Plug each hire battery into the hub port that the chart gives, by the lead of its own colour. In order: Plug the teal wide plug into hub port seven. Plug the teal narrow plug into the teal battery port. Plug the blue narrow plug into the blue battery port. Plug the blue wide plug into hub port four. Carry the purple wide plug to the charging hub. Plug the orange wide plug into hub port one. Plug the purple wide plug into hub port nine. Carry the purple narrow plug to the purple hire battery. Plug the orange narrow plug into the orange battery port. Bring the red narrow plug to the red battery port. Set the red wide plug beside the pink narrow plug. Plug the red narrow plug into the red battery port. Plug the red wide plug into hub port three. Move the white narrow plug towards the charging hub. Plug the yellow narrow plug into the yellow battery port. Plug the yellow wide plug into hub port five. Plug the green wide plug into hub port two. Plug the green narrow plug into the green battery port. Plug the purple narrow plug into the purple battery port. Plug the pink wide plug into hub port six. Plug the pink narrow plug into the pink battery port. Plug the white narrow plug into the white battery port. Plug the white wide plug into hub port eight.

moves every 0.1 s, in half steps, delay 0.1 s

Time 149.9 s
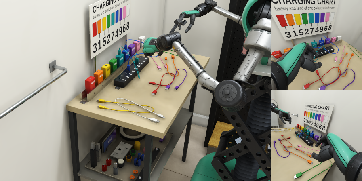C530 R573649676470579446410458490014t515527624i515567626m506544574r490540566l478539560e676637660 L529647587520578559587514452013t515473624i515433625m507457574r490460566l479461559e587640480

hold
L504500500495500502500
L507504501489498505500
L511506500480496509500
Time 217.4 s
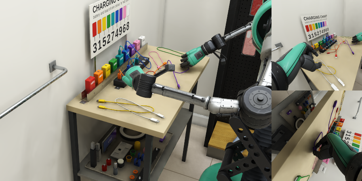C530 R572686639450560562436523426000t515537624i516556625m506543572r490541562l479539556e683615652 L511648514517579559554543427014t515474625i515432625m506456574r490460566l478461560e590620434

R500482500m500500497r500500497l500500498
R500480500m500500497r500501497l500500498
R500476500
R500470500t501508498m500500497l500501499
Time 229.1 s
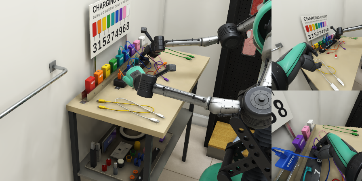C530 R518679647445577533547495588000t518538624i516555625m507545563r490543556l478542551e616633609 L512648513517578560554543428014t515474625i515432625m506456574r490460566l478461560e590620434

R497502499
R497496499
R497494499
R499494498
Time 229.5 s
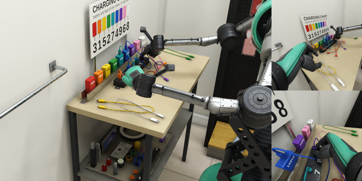C530 R518678647446578533547495588000t516538624i516555625m507545563r490543556l478542551e616633609 L511648514517579559554543427014t515474624i515432625m506456574r490460566l478461560e590620434

hold
hold
hold
hold
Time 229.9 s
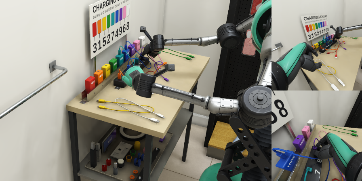C530 R518678647447578532547496588000t516538624i516555625m507545563r490543556l478542551e616633609 L511648514517579559554543427014t515474625i515432625m506456574r490460566l478461560e590620434

Rt502515495i503485494
Rt501500500i500499500
R501496497t500499500i500501500
Rt500499500i499501500
Rt500498500i500501499
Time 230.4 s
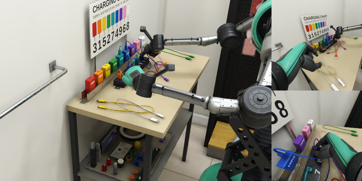C530 R518677647446578532547496588000t516537624i516558626m507545563r490543556l478542551e616633609 L511648514517579559554543427014t515474625i515432625m506456574r490460566l478461560e590620434

Rt500497500i500501499
Rt500495500i500504499m500499504r500498503l500499503
Ri499505500r500497504
Ri499504500m500498505r500497504l501498506
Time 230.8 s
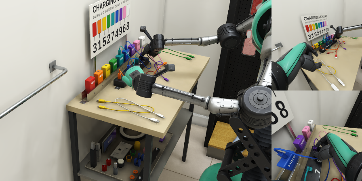C530 R518677647446578532547496588004t516533624i516560625m507544564r490542557l478541551e616633609 L511648514517579559554543427014t515474624i515432625m506456574r490460566l478461560e590620434

Ri500501500m500500506r500499505l501499503
Rt499499500r500500504
Rm500501504r500501503l500500502
R502496499r500500502
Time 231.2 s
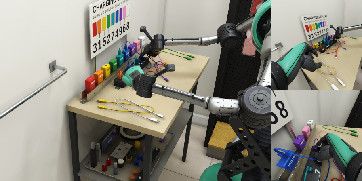C530 R518677647446578532547496588007t515531624i516564625m507543571r490540563l478540556e616633609 L511648514517579559554543427014t515474625i515432625m506456574r490460566l478461560e590620434

R505490498m499500502r500500502
R509482496l501500502
R512474493
R517464490m500500501
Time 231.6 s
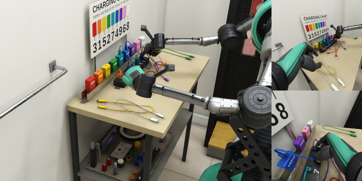C530 R519675646446578532547496588008t515531624i516564625m506543573r490540565l478540558e617634609 L511648514517578559554543427014t515474625i515432625m506456574r490460566l478461560e590620434

R525452487
R530442484
R535434480e524512520
R538434481502496499500
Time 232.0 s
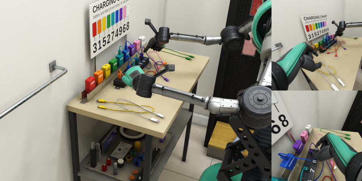C530 R523667644446578532547496588008t515531624i516564625m506543574r490540566l479540559e622637612 L511648514517578559554543427014t515474625i515432625m506456574r490460566l478461560e590620434

R537442486504490500500
R537458490504482500500
R539474494505474502500
R538484496508468503500
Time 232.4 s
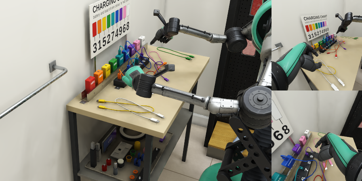C530 R531654640444577531542494590008t515530624i516564625m506543574r490540566l479540559e629640617 L511648514517578560554543427014t515474625i515432625m506456574r490460566l478461560e590620434

R539488498510466502500
R539488498509464500500
R537488499507464501500e575494550
R537488499508464503500e575486552
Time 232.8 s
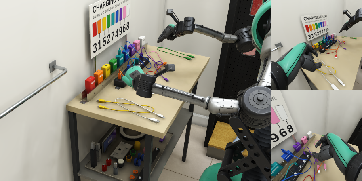C530 R539650639437575520517488598008t515530624i516564625m506543574r490540566l479540559e644643625 L511648514517578559554543427014t515474625i515432625m506456574r490460566l478461560e590620434

R537488499508466503500e576482548
R530490500507470501500
R522490499505478502500
R513494499503488501500
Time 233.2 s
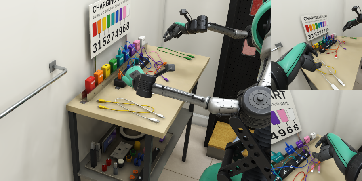C530 R547648638432573508493483598008t515530624i516564625m506543574r490540566l479540559e659639635 L511648514517578559554543427014t515474625i515432625m506456574r490460566l478461560e590620434

hold
R500500500500498500500
R500500500
hold
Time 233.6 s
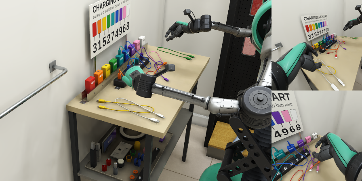C530 R548647637432573505487482597008t515530624i516564625m506543574r490540566l479540559e663638637 L511648514517578559554543427014t515474625i515432625m506456574r490460566l478461560e590620434

hold
B502496500
R500500500 B507486500
B514471501
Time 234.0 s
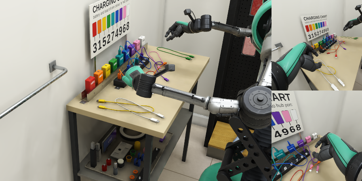C530 R548647638432573505487481597008t515530624i516564625m506543574r490540566l479540559e663638638 L511648514517578560554543428014t515474625i515432625m506456574r490460566l478461560e590620434

B519459501
B522452501
B522453500
B519460500
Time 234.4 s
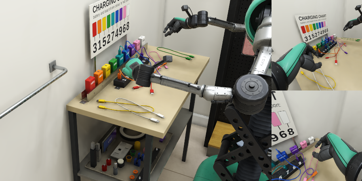C530 R547647658432573504487482597008t515530624i516564625m506543574r490540566l479540559e662638655 L511648534517579559554543428014t515474625i515432625m506456574r490460566l478461560e590620451

B513472501
B506487501
hold
hold
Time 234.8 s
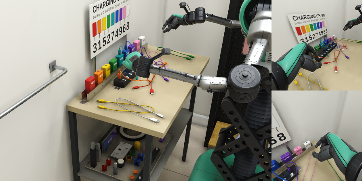C530 R547648670432573504486482597008t515530624i516564625m506543574r490540566l479540559e662638669 L511648546517579559554543427014t515474625i515432625m506456574r490460566l478461560e590620465

hold
hold
hold
hold
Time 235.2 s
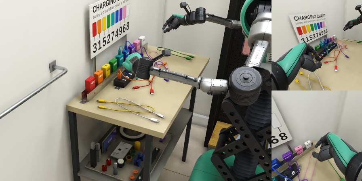C530 R547647668432573504486482597008t515530624i516564625m506543574r490540566l479540559e662638668 L511648544517578560554543428014t515474625i515432625m506456574r490460566l478461560e590620464

hold
hold
hold
hold
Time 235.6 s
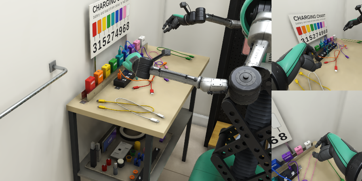C530 R547647668431573504486482597008t515530624i516564625m506543574r490540566l479540559e662638668 L511648545517578560554543428014t515474625i515432625m506456574r490460566l478461560e590620465

hold
R501504502498498496500
R500508500499496492500e499502498
R501514502496492486500e500504496
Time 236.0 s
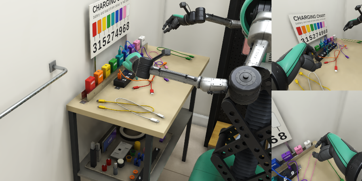C530 R547648669433574503485482597008t515530624i516564625m506543574r490540566l479540559e662638669 L511648545517579560554543428014t515474625i515432625m506456574r490460566l478461560e590620465

R503522501494486481500e500504496
R503528501492482477500e500504496
R504530498491476474500e499506492
R507530497490470472500e500506491
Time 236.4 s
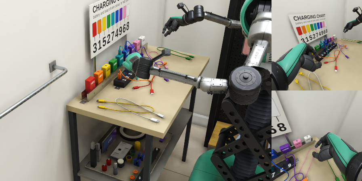C530 R548652668442582495475488596008t515530624i516564625m506543574r490540566l479540559e662638668 L511648545517579560554543428014t515474625i515432625m506456574r490460566l478461560e590620465

R510528493488464472500e500506491
R512524493485458476500e500508491
R515520494484454479500e502508490
R518514496486450482500e502506490
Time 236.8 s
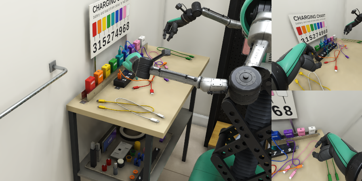C530 R551659666466590472447506585008t515530624i516564625m506543574r490540566l479540559e662640666 L511648545517579560554543428014t515474625i515432625m506456574r490460566l478461560e590620465

R522508501486448489500e505506491
R527504508488448497500e508506492
R532500512490446502500e510506493
R532494519493446509500e510504493
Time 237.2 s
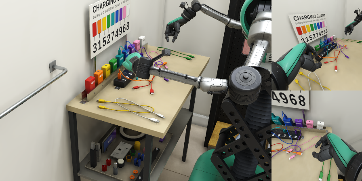C530 R557661666486588455421517558008t515530624i516564625m506543574r490540566l479540559e663641664 L511648545517578560554543428014t515474625i515432625m506456574r490460566l478461560e590620465

R534490522494448516500e510506493
R533486525494452522500e510506493
R532482528498456529500e510504493
R530478528499460533500e510502493
